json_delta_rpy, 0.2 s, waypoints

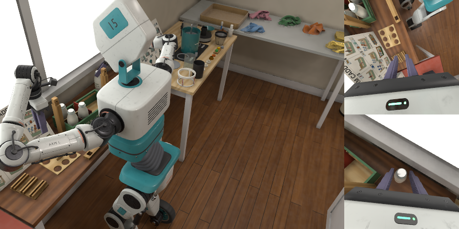R 573 -389 141, 52 24 -82, 43 -90 1, 54. L 310 290 323, 0 0 -100, -96 28 0, 26. Base. Camera -527 883 1184, 31 -70 -64, -89 -45 6

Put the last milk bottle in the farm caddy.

{"right": {"position": {"x": 0.1, "y": -0.1, "z": -2.0}, "rotation": {"roll": 0.4, "pitch": 0.3, "yaw": 0.0}}, "left": {"position": {"x": -0.1, "y": 0.1, "z": -0.2}}}
